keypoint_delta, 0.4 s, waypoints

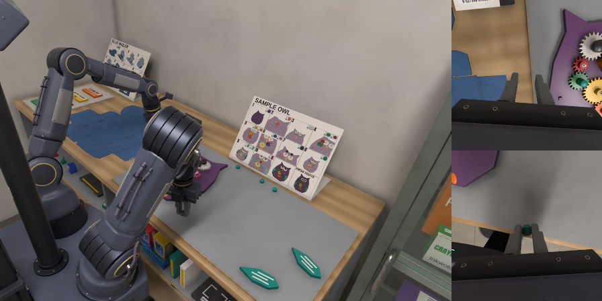R -92 726 732, 0 100 0, 93 0 -37, 17. L -241 686 1164, 17 98 13, 62 0 -79, 29. Base. Camera 799, 4 55 84, 100 -7 0

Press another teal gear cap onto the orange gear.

R438487651515501493484501506 L500501501 B500500500
